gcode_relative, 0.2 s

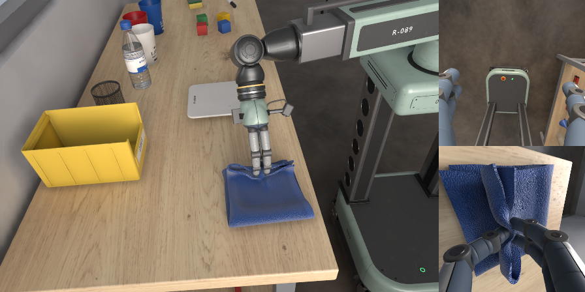R 284 -644 954, 56 4 -83, 82 7 56, 0, tips 0 -11 144, 12 5 147, -12 5 147. L 586 -24 1100, 0 0 -100, 0 -100 0, 126, tips 0 75 145, 12 -74 147, -12 -74 147. Camera 790 -702 1486, -74 -4 -67, 3 100 -9

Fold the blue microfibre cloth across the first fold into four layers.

T1 G91 G1 X-3.7 Y-0.7 Z-4.9 A-0.1 B-0.6 C0.0 S0.0
